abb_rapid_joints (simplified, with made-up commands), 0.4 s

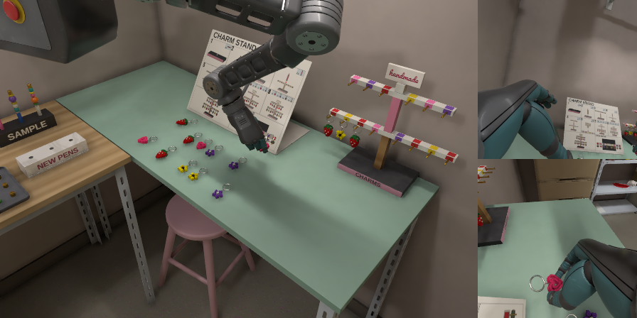R joints 58 66 -115 120 36 -86 -137, 301 -389 82, 49 -15 -86, -68 -68 -27, 13, tips 15 29 124, 14 69 125, 6 45 63, -10 43 56. L joints -53 4 40 140 109 -69 -29, 242 254 329, 15 -84 -52, -92 7 -38, 96, tips 15 12 123, 21 -106 124, 4 -106 125, -13 -107 122. Torso joints 515. Base. Camera -551 -703 724, 72 33 -61, 41 -91 0
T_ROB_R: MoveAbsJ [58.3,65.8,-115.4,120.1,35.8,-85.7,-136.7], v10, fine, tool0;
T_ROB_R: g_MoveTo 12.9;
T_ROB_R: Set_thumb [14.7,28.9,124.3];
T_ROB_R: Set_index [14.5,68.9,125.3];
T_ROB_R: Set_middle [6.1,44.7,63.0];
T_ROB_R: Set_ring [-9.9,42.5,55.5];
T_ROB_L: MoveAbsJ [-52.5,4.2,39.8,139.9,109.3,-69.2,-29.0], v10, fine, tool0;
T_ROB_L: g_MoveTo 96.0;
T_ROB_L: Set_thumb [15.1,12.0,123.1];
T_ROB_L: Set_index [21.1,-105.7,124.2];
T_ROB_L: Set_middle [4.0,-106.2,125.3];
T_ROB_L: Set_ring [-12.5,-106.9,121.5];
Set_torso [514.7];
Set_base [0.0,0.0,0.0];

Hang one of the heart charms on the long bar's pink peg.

T_ROB_R: MoveAbsJ [55.8,72.1,-120.4,116.3,14.0,-79.4,-124.6], v200, fine, tool0;
T_ROB_R: g_MoveTo 0.0;
T_ROB_R: Set_thumb [15.9,43.8,120.4];
T_ROB_R: Set_index [16.7,53.7,121.6];
T_ROB_R: Set_middle [6.1,44.8,63.0];
T_ROB_R: Set_ring [-9.9,42.2,56.1];
T_ROB_L: MoveAbsJ [-52.5,4.1,39.7,139.7,109.2,-69.2,-29.3], v10, fine, tool0;
Set_torso [516.3];
Set_base [-0.1,0.0,0.0];
